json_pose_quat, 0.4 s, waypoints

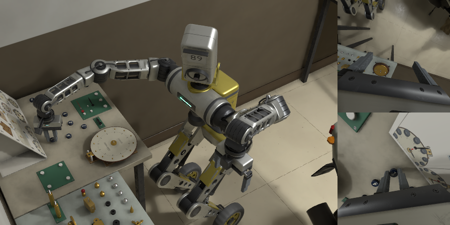R 606 -311 25, 0 0 -100, 81 -58 0, 22. L 325 466 334, 0 0 -100, 0 100 0, 110. Base. Camera 1021 1009 1469, -45 -55 -70, -78 62 1
{"right": {"position": [0.606, -0.311, 0.025], "rotation": [0.001, -0.889, -0.458, -0.002], "gripper": 0.022}, "left": {"position": [0.325, 0.466, 0.334], "rotation": [0.001, -0.001, 1.000, 0.000], "gripper": 0.110}, "base": [0.000, 0.000, 0.000]}

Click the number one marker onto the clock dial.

{"right": {"position": [0.566, -0.261, 0.080], "rotation": [0.000, -0.879, -0.478, -0.001], "gripper": 0.000}}
